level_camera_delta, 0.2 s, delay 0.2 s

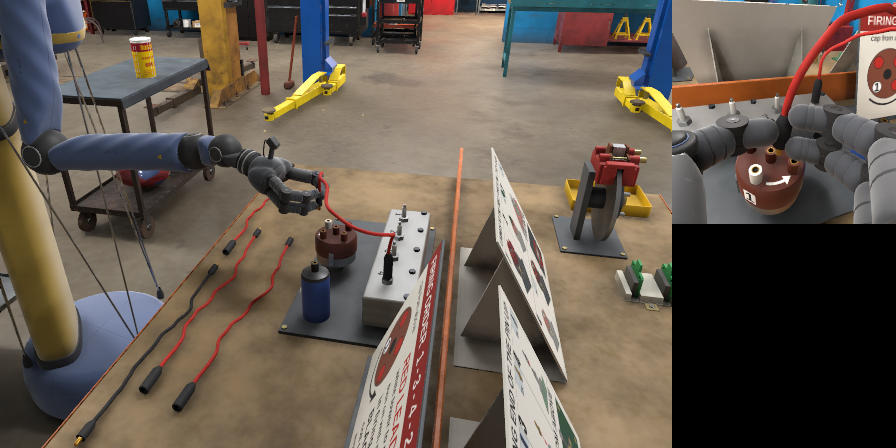R -38 504 1039, 84 24 -49, -51 2 -86, 6, tips 0 -16 158, 15 13 159, -15 12 160. Base. Camera 686, 0 48 88, 100 1 0

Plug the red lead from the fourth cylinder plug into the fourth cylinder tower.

R541518470497504499494t500514491i500488494m500486492 B500500500
